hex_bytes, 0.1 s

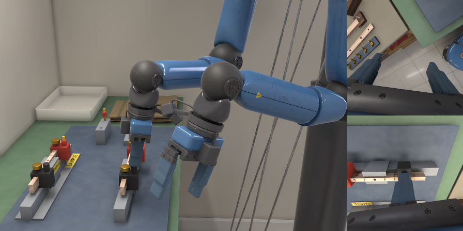R -95 466 881, -14 99 -2, 14 1 -99, 0. L 10 407 652, -35 92 -15, 70 36 62, 94. Base. Camera 597, 0 36 93, 100 0 0

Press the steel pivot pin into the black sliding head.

80480181D800800800FEB800800800800800800000800800800
